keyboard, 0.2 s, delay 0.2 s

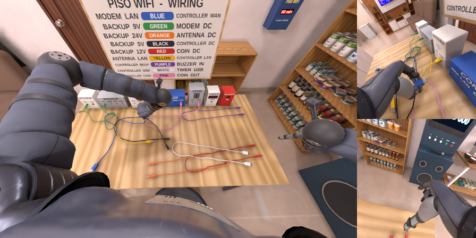R 500 460 224, 4 94 34, 99 0 -13, 72, tips 15 -12 123, 15 106 124, 6 43 74, -10 40 66, -21 39 60. L -172 530 422, -2 96 28, 100 0 5, 10, tips 15 -33 124, 23 -58 125, 6 -59 124, -10 -43 56, -22 -42 51. Base. Head 13 54. Camera 622, 0 81 58, 100 0 0

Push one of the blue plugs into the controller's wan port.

R> x1 L> a1 f7 w8 x10
